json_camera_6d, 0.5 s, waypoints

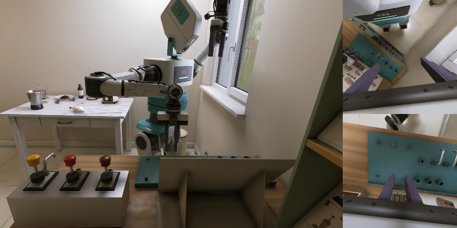R -2 154 793, -5 96 27, 100 3 8, 29. L 246 -330 968, -5 94 33, 58 -24 78, 128. Base. Camera 539, 5 -94 -33
{"right": {"position": [-0.002, 0.154, 0.793], "rotation": [-0.073, -0.273, 0.959, 0.996, 0.030, 0.085], "gripper": 0.029}, "left": {"position": [0.246, -0.330, 0.968], "rotation": [-0.810, -0.232, 0.539, 0.585, -0.238, 0.776], "gripper": 0.128}, "base": [0.000, 0.000, 0.000]}

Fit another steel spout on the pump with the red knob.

{"right": {"position": [0.134, 0.185, 0.875], "rotation": [-0.081, -0.259, 0.963, 0.996, 0.022, 0.090], "gripper": 0.029}, "left": {"position": [0.246, -0.330, 0.968], "rotation": [-0.810, -0.233, 0.539, 0.585, -0.237, 0.776], "gripper": 0.128}, "base": [0.000, 0.000, -0.001]}
